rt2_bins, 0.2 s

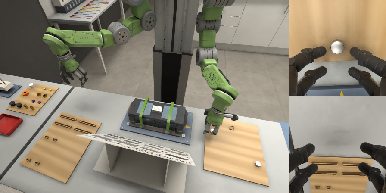R 386 -453 200, 0 0 -100, -2 100 0, 69, tips 19 -43 147, 18 43 146, -18 43 147, -18 -43 147. L 410 279 41, 0 0 -100, 100 -8 0, 35, tips 18 26 147, 18 -26 146, -18 -26 147, -18 26 146. Base. Camera 898 120 776, -63 -23 -74, -27 96 -6

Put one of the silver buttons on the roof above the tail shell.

0 128 128 128 128 128 128 114 128 128 128 128 128 128 128 128 128 128 128 128 127 129 120 128 128 128 190 128 126 128 128 130 128 128 130 128 128 126 128 128 128 128
